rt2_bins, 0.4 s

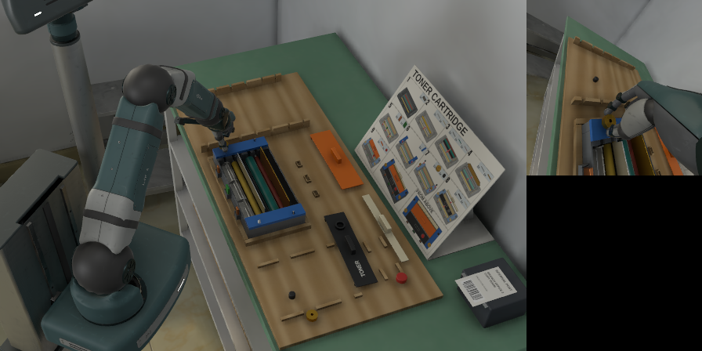R 0 621 84, 0 0 -100, -7 100 0, 4, tips 5 33 125, 26 59 126, 6 45 69. Base. Camera 675 -641 1386, -29 65 -71, 92 40 0

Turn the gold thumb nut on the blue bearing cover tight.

0 128 128 128 128 128 128 255 131 129 126 126 128 127 128 128 128 128 128 128
